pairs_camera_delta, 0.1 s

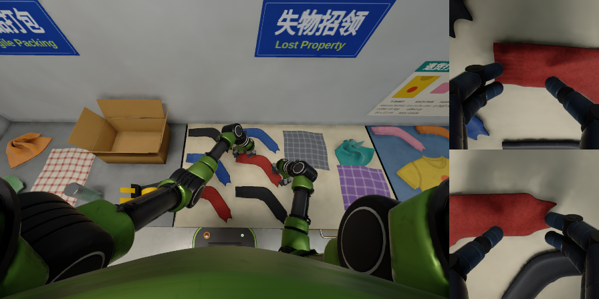R 281 143 938, 0 47 88, 52 75 -40, 45, tips 0 -32 145, 12 30 147, -12 30 147. L 105 33 997, 0 47 88, 99 9 -5, 45, tips 0 32 146, 12 -30 147, -12 -30 147. Base. Head 0 62. Camera 1747, 0 -47 -88

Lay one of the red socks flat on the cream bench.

R: position x=-2 y=+5 z=+16 rotation rx=+0.1 ry=+0.0 rz=+0.0 grip=+1 thumb thumb_x=+0 thumb_y=+0 thumb_z=+0 index index_x=+0 index_y=+0 index_z=+0 middle middle_x=+0 middle_y=+0 middle_z=+0 | L: position x=+1 y=+7 z=+15 rotation rx=+0.1 ry=+0.0 rz=+0.0 grip=+1 thumb thumb_x=+0 thumb_y=+0 thumb_z=+0 index index_x=+0 index_y=+0 index_z=+0 middle middle_x=+0 middle_y=+0 middle_z=+0 | head pan=+0.2 tilt=+0.0
